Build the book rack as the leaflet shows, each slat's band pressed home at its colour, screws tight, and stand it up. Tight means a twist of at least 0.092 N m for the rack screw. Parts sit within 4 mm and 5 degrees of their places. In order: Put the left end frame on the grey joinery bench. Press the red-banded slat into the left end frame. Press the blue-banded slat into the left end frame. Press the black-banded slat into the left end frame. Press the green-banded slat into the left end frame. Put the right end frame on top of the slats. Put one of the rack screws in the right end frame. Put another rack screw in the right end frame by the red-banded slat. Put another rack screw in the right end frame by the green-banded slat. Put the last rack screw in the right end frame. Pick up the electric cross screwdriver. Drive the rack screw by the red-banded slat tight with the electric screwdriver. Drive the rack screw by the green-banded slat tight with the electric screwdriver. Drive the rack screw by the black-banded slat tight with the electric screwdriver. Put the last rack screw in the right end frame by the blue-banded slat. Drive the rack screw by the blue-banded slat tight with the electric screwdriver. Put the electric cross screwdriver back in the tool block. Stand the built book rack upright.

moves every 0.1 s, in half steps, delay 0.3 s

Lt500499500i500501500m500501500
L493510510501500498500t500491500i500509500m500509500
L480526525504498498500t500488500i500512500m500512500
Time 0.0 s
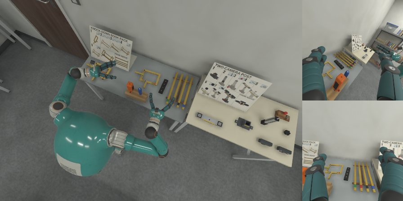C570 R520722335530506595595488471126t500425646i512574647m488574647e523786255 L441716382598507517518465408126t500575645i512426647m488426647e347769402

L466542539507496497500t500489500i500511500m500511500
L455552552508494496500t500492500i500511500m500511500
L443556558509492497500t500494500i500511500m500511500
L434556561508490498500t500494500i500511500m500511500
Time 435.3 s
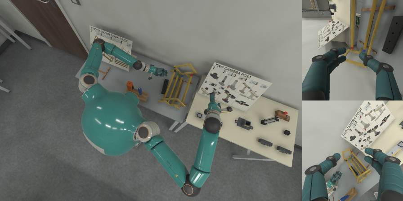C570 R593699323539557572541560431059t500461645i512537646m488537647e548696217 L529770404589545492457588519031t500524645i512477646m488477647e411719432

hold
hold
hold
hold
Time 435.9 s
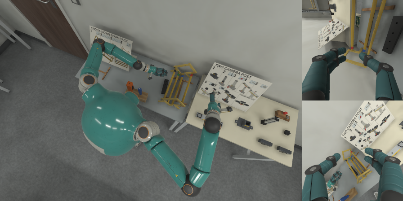C570 R593699323539557572541560431059t500461645i512537646m488537647e548696217 L529770404589545492457588519031t500524645i512477646m488477647e411719432

done
